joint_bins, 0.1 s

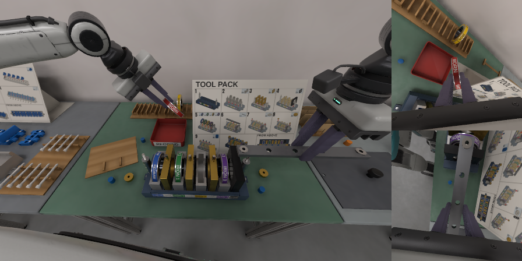R joints 102 54 -82 113 104 -103 -36, 400 -231 191, 0 0 -100, 99 14 0, 32. L joints 116 57 -105 109 97 -60 99, 535 187 205, 43 -33 -84, 60 -59 53, 18. Torso joints 357. Base. Head 10 46. Camera 151 14 477, 69 12 -72, 17 -99 0

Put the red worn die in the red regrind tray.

128 128 128 128 128 128 128 0 118 133 126 128 120 141 131 0 128 128 128 128 128 128
